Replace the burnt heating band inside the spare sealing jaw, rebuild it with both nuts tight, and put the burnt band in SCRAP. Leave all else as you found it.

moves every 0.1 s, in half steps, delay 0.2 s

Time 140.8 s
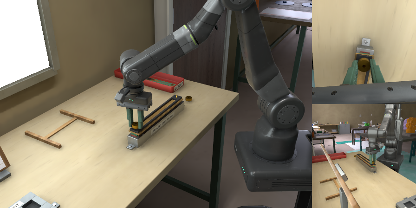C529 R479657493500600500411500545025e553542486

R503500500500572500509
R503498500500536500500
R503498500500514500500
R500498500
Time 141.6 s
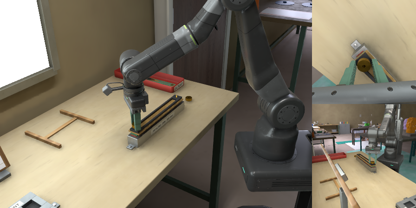C529 R479657493500600500468500595034e553542486

R503498500500454500500
R503498500500406500500
R503498500500390500500
R501498502500390500500
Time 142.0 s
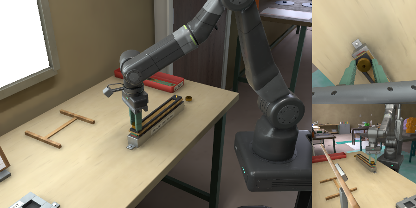C529 R479657493500600500446500584034e553542486

R500498500500388500500
R502498499500388500500
R503500500500388500500
R503500500500388500500
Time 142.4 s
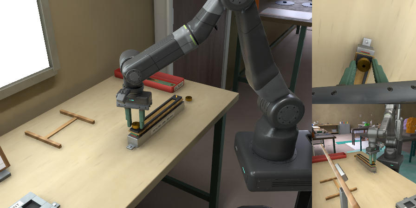C529 R479657493500600500401500517034e553542486

R503498500500388500500
R503498500500388500500
R501498502500390500500
R501498502500390500500
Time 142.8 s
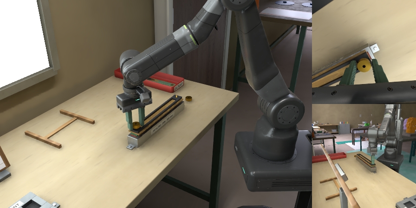C529 R479657493500600500422500438034e553542486

R502498499500388500500
R502500499500388500500
R503500500500388500500
R503498500500388500500
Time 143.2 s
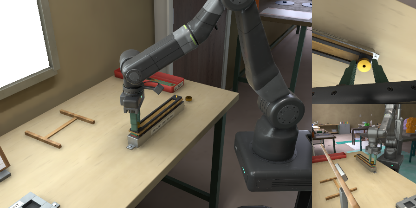C529 R479657493500600500493500400034e553542486

R503498500500390500500
R500498500500390500500
R501498502500388500500
R503498500501388502500
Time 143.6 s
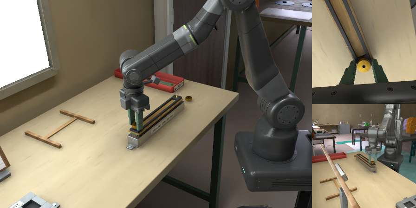C529 R479657493500600500569500428034e553542486

R503498500501388502500
R502498499500388500500
R503500500500388500500
R503500500500390500500
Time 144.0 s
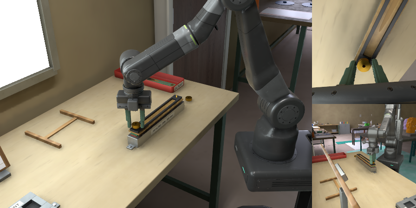C529 R479657493500600500600500503034e553542486

R501498502500390500500
R501498502500394500466
R503498500500428500500
R502498499500464500500
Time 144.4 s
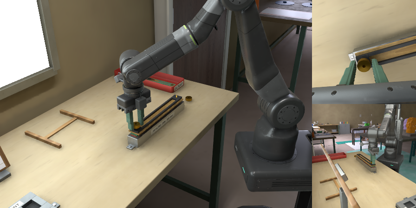C529 R479657493500600500565500576034e553543486

hold
hold
R503500500500500500500
hold
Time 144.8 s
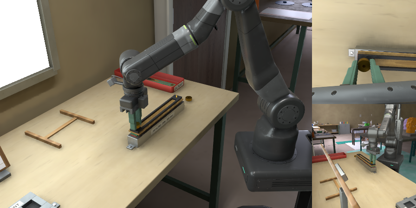C529 R479657493500600500544500590025e553543486

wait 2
R503500500500546500500
R503500500500592500500
R503500500500610500500
R503500500500612500500
R503500500500612500500
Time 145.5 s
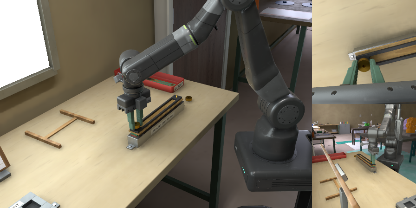C529 R479657493500600500578500563025e553543486

R503500500500612500500
R503500500501612502500
R503500500501612502500
R503500500500612500500
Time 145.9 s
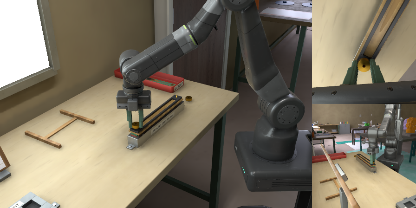C529 R479657493500600500599500484025e553543486

R503500500500610500500
R503500500500610500500
R503500500500612500500
R503500500500612500500
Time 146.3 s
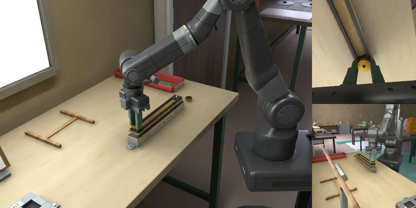C529 R479657493500600500555500416025e553543486

R503500500500612500500
R503500500500612500500
R503500500500612500500
R503500500500612500500
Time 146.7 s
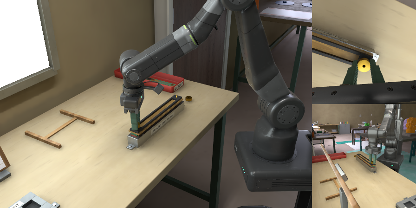C529 R479657493500600500474500403025e553542486

R503500500500612500500
R503500500500612500500
R503500500500610500500
R503500500500610500500
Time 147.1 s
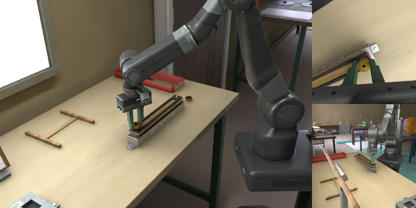C529 R479657493500600500411500454025e553542486

R503500500500612500500
R503500500500612500500
R503500500500612500500
R503500500500612500500
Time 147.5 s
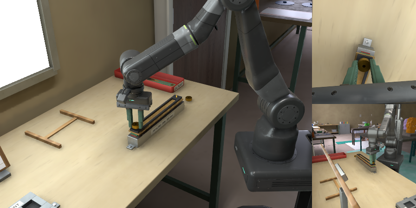C529 R479657493500600500406500535025e553542486

R503500500500606500510
R503500500500572500509
R503500500500536500500
hold
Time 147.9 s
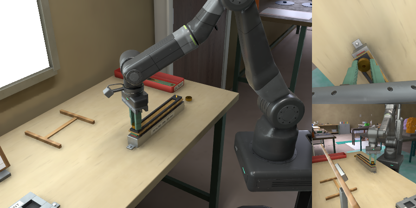C529 R479657493500600500458500591025e553542486

hold
R500498500500500500500
hold
hold
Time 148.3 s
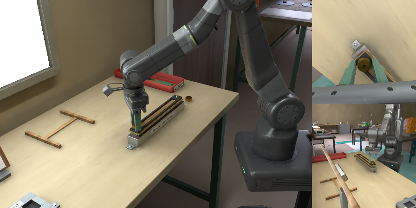C529 R480657493500600500467500594034e553543486

hold
R503498500500454500500
R503498500500408500500
R503498500500390500500
R501498502500388500500
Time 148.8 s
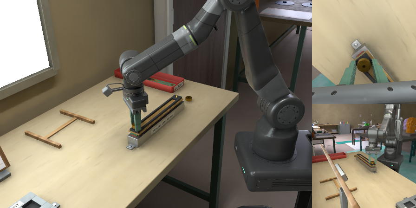C529 R479657493500600500455500589034e553543486

R501498502500388500500
R502498499500388500500
R502500499500388500500
R503500500500388500500
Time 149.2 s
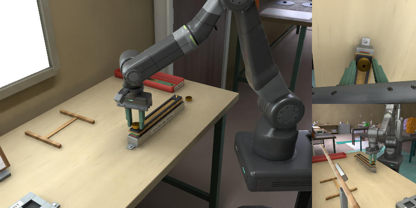C529 R479657493500600500404500527034e553543486

R501498502500390500500
R503498500500390500500
R503498500499388498500
R503498500500388500500
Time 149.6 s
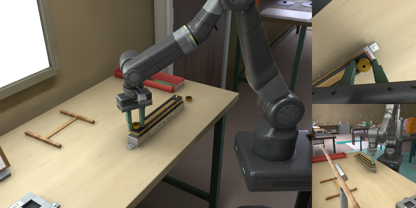C529 R479657493500600500415500447034e553542486

R501500502500388500500
R503500500500388500500
R502498499500390500500
R502498499500390500500
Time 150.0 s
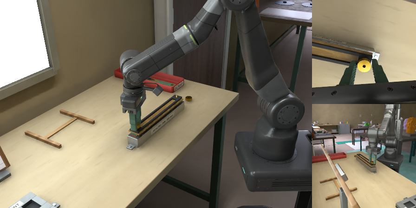C529 R479657493500600500483500401034e553543486

R503498500500388500500
R501498502500388500500
R501498502500388500500
R503500500500388500500
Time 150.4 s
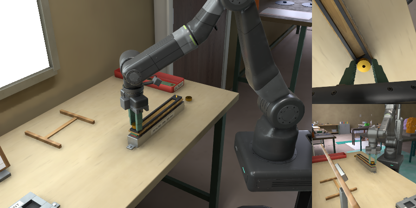C529 R479657493500600500562500421034e553543486

R503500500500388500500
R502498499501390502500
R502498499501390502500
R503498500500388500500
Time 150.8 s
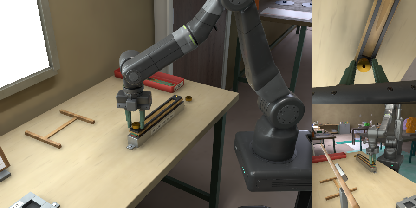C529 R479657493501600500600499493034e553543486

R501498502500388500500
R501498502500396500466
R503498500500428500500
R503500500500464500500
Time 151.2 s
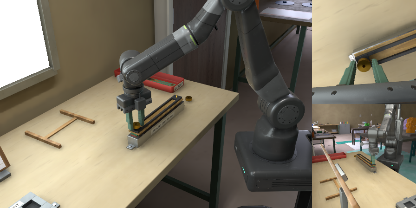C529 R479657493500600500572500569034e553543486

R503500500500486500500
hold
R503498500
hold
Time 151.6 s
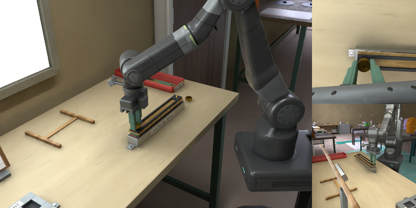C529 R479657493500600500543500590025e553543486

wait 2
R503498500500548500500
R503498500500594500500
R503498500500610500500
R503498500500610500500
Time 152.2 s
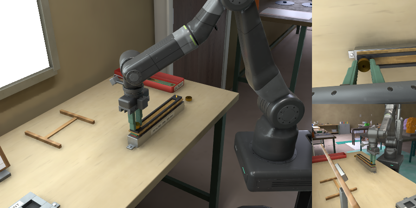C529 R479657493500600500564500577025e553543486

R503498500500612500500
R503498500500612500500
R503498500500612500500
R503498500500612500500
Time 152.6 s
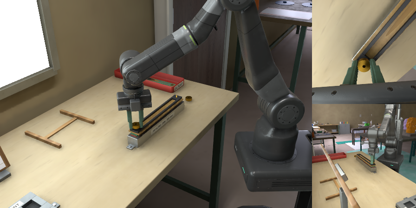C529 R479657493500600500600500505025e553543486

R503498500500612500500
R503498500500612500500
R503498500501610502500
R503498500501610502500
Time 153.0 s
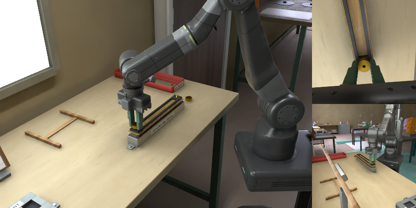C529 R479657493500600500571500429025e553543486

R503498500500612500500
R503498500500612500500
R503498500500612500500
R503498500500612500500
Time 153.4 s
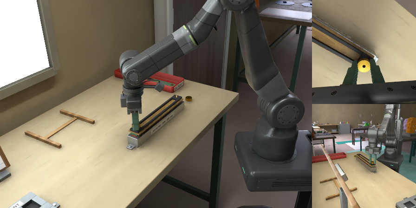C529 R479657493500600500495500400025e553543486

R503498500500612500500
R503498500500612500500
R503498500500612500500
R503498500500612500500
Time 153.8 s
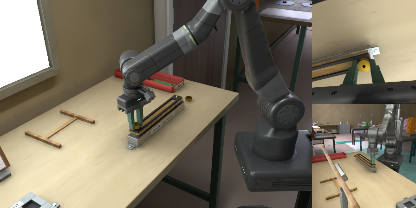C529 R479657493500600500422500437025e553543486

R503498500500610500500
R503498500500610500500
R503498500500612500500
R503498500500612500500
